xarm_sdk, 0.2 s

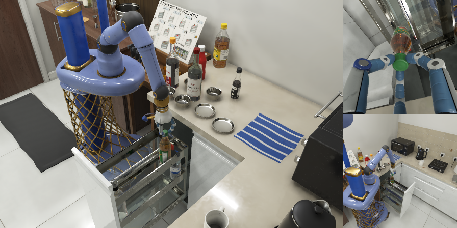R 477 -172 421, 6 2 -100, -17 98 1, 25, tips 0 -19 145, 18 10 146, -19 11 146. Base. Camera 980 -1163 1480, -33 69 -65, 90 43 1
arm.set_servo_cartesian([476.9, -171.6, 420.6, 179.4, 3.5, -170.0])
arm.set_gripper_position(150)
arm.move_thumb(0.0, -18.9, 145.3)
arm.move_index(18.3, 10.4, 145.9)
arm.move_middle(-18.6, 10.9, 145.9)
base.move(0.0, 0.0, 0.0)

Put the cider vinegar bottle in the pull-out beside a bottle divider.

arm.set_servo_cartesian([479.3, -169.2, 375.3, 178.3, 3.8, -170.1])
arm.set_gripper_position(63)
arm.move_thumb(0.0, -1.5, 135.6)
arm.move_index(-7.4, -2.2, 129.9)
arm.move_middle(5.9, -2.5, 130.1)
base.move(0.0, 0.2, 0.0)
